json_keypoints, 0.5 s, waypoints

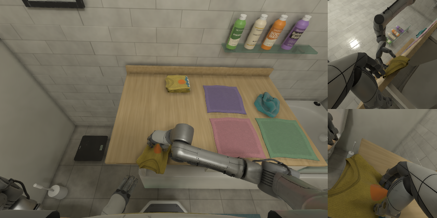R 439 48 884, 0 -1 -100, 43 90 0, 47, tips 13 19 134, 25 83 135, 6 81 135, -11 77 131. L 255 168 867, 71 -18 -68, -58 40 -71, 59, tips 12 -13 134, 25 -88 135, 7 -89 135, -12 -89 131. Base. Head 0 52. Camera 128 33 1610, 61 -2 -79, 0 -100 2
{"right": {"points": [438.7, 49.0, 1004.0, 424.4, 17.9, 884.2, 453.6, 78.6, 883.9], "thumb": [13.3, 18.6, 133.9], "index": [24.7, 83.5, 135.4], "middle": [6.1, 80.9, 135.1], "ring": [-11.3, 76.6, 131.4]}, "left": {"points": [170.7, 189.4, 949.6, 232.5, 183.6, 839.5, 278.4, 151.7, 895.3], "thumb": [12.4, -13.3, 134.2], "index": [25.1, -88.1, 135.3], "middle": [6.6, -88.8, 135.4], "ring": [-11.5, -89.3, 131.0]}, "base": [0.0, 0.0, 0.000], "head": [-0.001, 0.908]}

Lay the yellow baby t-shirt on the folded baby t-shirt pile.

{"right": {"points": [420.5, 54.0, 1003.2, 401.3, 25.6, 883.4, 439.6, 80.6, 883.0], "thumb": [12.4, 19.2, 133.8], "index": [25.2, 83.9, 135.4], "middle": [6.1, 80.6, 135.1], "ring": [-11.4, 76.5, 131.4]}, "left": {"points": [170.9, 189.2, 949.5, 232.5, 183.6, 839.3, 278.7, 151.5, 895.4], "thumb": [12.7, -13.0, 134.3], "index": [25.1, -86.8, 135.4], "middle": [6.5, -88.6, 135.5], "ring": [-11.5, -88.8, 131.1]}, "base": [0.1, 0.3, 0.000]}
